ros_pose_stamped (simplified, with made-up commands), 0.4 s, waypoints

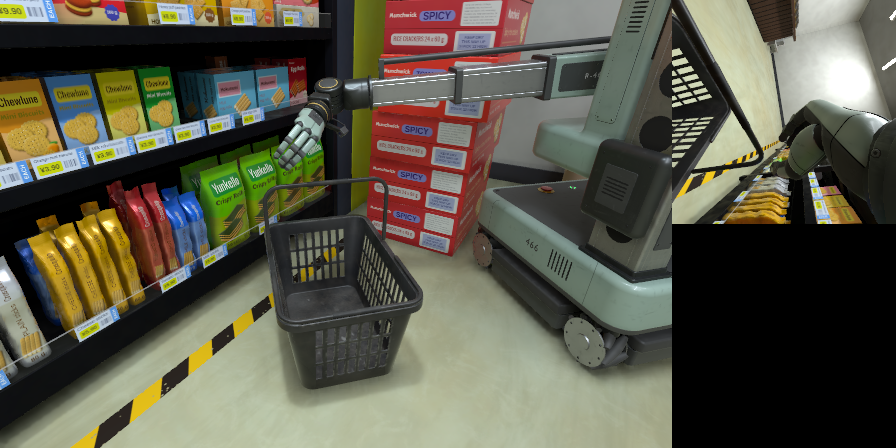R 79 868 451, -22 70 -67, -95 -2 30, 34, tips 15 22 125, 21 71 125, 4 71 125, -12 72 122. Camera -718 933 707, 87 -19 -46, -22 -98 0
pose: {position: {x: 0.0785, y: 0.8685, z: 0.4506}, orientation: {x: -0.610, y: 0.682, z: 0.368, w: 0.167}}
gripper: {position: 0.0345}
thumb: {thumb_x: 0.0152, thumb_y: 0.0219, thumb_z: 0.1248}
index: {index_x: 0.0209, index_y: 0.0713, index_z: 0.1252}
middle: {middle_x: 0.0042, middle_y: 0.0715, middle_z: 0.1253}
ring: {ring_x: -0.0122, ring_y: 0.0720, ring_z: 0.1216}

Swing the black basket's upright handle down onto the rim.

pose: {position: {x: 0.0664, y: 0.8684, z: 0.4230}, orientation: {x: -0.612, y: 0.681, z: 0.364, w: 0.169}}
gripper: {position: 0.0311}
thumb: {thumb_x: 0.0152, thumb_y: 0.0249, thumb_z: 0.1238}
index: {index_x: 0.0209, index_y: 0.0712, index_z: 0.1262}
middle: {middle_x: 0.0032, middle_y: 0.0713, middle_z: 0.1253}
ring: {ring_x: -0.0122, ring_y: 0.0689, ring_z: 0.1216}
